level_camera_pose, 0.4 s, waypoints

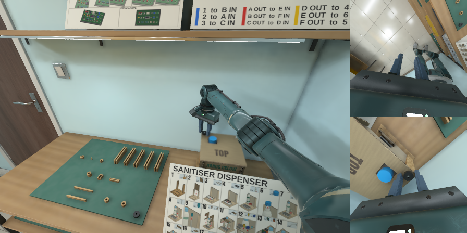R 146 442 615, 0 100 0, -72 0 69, 32. L -433 245 22, 0 100 0, 91 0 41, 31. Base. Head -24 30. Camera 675, 0 50 87, 100 0 0
R536611404500600500428500569032 L392561255500600500591500541031 B500500500 E500500

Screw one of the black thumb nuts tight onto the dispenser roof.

R536611404500600500417500556000 E501501
